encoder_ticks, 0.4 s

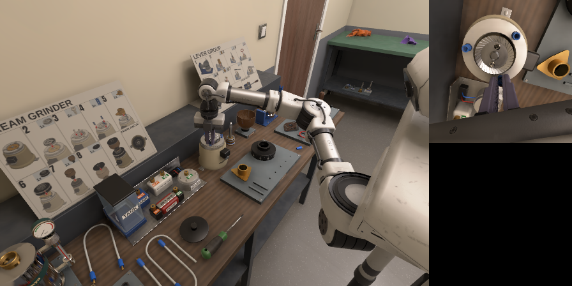R joints 58 103 -83 87 -77 98 -89, 777 -126 123, 0 1 -100, -87 -50 0, 9. Torso joints 580. Base. Camera 262 440 697, 52 -60 -61, -76 -64 -2
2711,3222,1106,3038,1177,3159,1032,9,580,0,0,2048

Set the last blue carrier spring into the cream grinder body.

2712,3217,1102,3043,1172,3153,1033,20,580,0,0,2048
